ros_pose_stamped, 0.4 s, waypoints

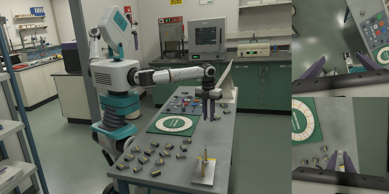R 85 -661 980, 0 0 -100, 4 -100 0, 25. L 438 243 1277, 0 0 -100, 0 -100 0, 128. Base. Camera -937 -1218 1519, 68 66 -32, 67 -73 -10
right_pose: {position: {x: 0.0854, y: -0.6612, z: 0.9804}, orientation: {x: -1.000, y: -0.022, z: -0.002, w: 0.002}}
right_gripper: {position: 0.0249}
left_pose: {position: {x: 0.4377, y: 0.2431, z: 1.2769}, orientation: {x: 1.000, y: 0.000, z: 0.000, w: 0.001}}
left_gripper: {position: 0.1280}
base: {forward: 0.0000, left: 0.0000, turn_left: 0.000}

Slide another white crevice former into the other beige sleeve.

right_pose: {position: {x: -0.0455, y: -0.7284, z: 0.9822}, orientation: {x: -1.000, y: -0.022, z: 0.001, w: -0.001}}
right_gripper: {position: 0.0191}
left_pose: {position: {x: 0.4377, y: 0.2432, z: 1.2767}, orientation: {x: 1.000, y: 0.000, z: 0.000, w: 0.000}}
